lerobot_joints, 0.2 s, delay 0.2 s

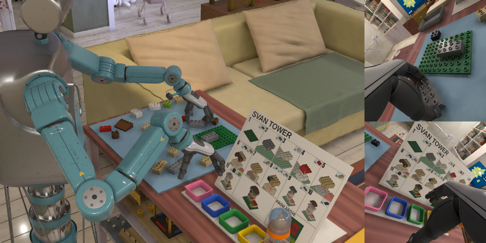R joints 26 52 -13 124 42 -87 33, 467 -321 989, 0 0 -100, 100 0 0, 96, tips 15 -12 123, 21 106 124, 4 106 125. L joints 48 26 -40 65 46 -54 -5, 621 231 833, 0 0 -100, -92 39 0, 58, tips 15 -11 124, 21 -84 125, 4 -84 125. Torso joints 338. Base. Camera 114 -1454 1852, 22 84 -50, 97 -25 1
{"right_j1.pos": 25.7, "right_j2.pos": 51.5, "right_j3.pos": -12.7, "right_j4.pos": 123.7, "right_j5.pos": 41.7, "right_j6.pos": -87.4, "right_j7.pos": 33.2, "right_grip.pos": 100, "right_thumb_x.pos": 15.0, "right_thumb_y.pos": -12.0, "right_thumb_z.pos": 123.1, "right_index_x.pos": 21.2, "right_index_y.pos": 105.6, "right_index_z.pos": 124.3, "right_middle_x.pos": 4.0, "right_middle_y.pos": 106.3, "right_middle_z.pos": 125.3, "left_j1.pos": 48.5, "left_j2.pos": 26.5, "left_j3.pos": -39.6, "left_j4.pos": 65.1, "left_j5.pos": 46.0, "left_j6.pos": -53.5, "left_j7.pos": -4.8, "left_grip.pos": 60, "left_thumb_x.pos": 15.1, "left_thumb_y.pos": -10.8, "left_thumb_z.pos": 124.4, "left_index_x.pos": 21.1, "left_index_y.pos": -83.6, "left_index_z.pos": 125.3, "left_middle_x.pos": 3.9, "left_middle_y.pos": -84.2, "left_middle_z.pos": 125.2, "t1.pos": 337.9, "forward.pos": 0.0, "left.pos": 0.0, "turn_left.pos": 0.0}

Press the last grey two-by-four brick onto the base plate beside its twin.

{"right_j1.pos": 25.7, "right_j2.pos": 51.5, "right_j3.pos": -12.7, "right_j4.pos": 123.7, "right_j5.pos": 41.7, "right_j6.pos": -87.4, "right_j7.pos": 33.2, "right_grip.pos": 100, "right_thumb_x.pos": 15.0, "right_thumb_y.pos": -12.0, "right_thumb_z.pos": 123.1, "right_index_x.pos": 21.2, "right_index_y.pos": 105.6, "right_index_z.pos": 124.3, "right_middle_x.pos": 4.0, "right_middle_y.pos": 106.3, "right_middle_z.pos": 125.3, "left_j1.pos": 48.6, "left_j2.pos": 25.8, "left_j3.pos": -39.2, "left_j4.pos": 71.9, "left_j5.pos": 36.9, "left_j6.pos": -59.4, "left_j7.pos": 9.6, "left_grip.pos": 45, "left_thumb_x.pos": 17.0, "left_thumb_y.pos": -37.3, "left_thumb_z.pos": 120.0, "left_index_x.pos": 21.1, "left_index_y.pos": -66.6, "left_index_z.pos": 123.5, "left_middle_x.pos": 4.3, "left_middle_y.pos": -75.3, "left_middle_z.pos": 123.7, "t1.pos": 337.9, "forward.pos": -0.1, "left.pos": 0.1, "turn_left.pos": 0.0}
